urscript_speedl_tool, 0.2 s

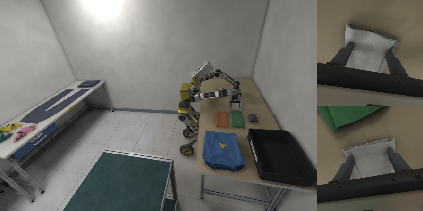R 785 1083 1481, 14 99 -6, -89 15 43, 76. L 877 1083 1657, 14 99 -7, 89 -16 -44, 76. Base. Camera 1913, -7 54 84, 99 13 0

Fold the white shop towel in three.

speedl(in_tool([0.000, 0.000, 0.000, 0.00, 0.00, 0.00]), a=5) # right
rq_move(79) # right
speedl(in_tool([-0.003, 0.000, 0.002, 0.02, 0.00, 0.00]), a=5) # left
rq_move(79) # left
set_base([0.000, 0.000, 0.00])
